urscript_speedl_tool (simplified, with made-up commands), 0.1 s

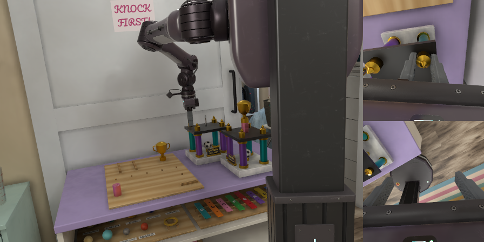R 495 124 1095, 0 100 0, 99 0 -12, 110. L 16 290 1317, 0 100 0, -7 0 100, 24. Base. Camera 459, -2 21 98, 100 9 0

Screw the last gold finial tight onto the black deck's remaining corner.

right: speedl(in_tool([0.000, 0.000, 0.000, 0.00, 0.00, 0.00]), a=5)
right: rq_move(0)
left: speedl(in_tool([0.000, 0.000, 0.000, 0.00, -0.01, 2.06]), a=5)
left: rq_move(226)
set_base([0.000, 0.000, 0.00])
